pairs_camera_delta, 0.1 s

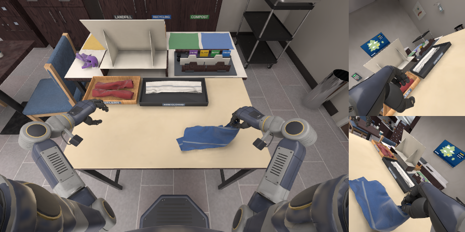R 255 34 642, -13 36 93, -52 -82 24, 0, tips 15 41 125, 22 51 126, 4 50 126, -13 47 122, -27 49 109. L -308 -3 644, 18 19 97, -38 92 -11, 38, tips 15 -20 124, 21 -74 125, 4 -74 125, -13 -74 122, -28 -76 109. Base. Head 0 56. Camera 706, 0 -56 -83

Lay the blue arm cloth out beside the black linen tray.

R: position x=+0 y=+0 z=+0 thumb thumb_x=+2 thumb_y=+19 thumb_z=-7 index index_x=-2 index_y=-10 index_z=-4 middle middle_x=+1 middle_y=-6 middle_z=-3 little little_x=-1 little_y=+0 little_z=+0 | L: position x=+7 y=+1 z=+1 rotation rx=-0.6 ry=-0.4 rz=+0.3 thumb thumb_x=+0 thumb_y=+0 thumb_z=+0 index index_x=+0 index_y=+0 index_z=+0 middle middle_x=+0 middle_y=+0 middle_z=+0 ring ring_x=+0 ring_y=+0 ring_z=+0 little little_x=+0 little_y=+1 little_z=+0 | base forward=+0 left=+0 turn_left=+0.0
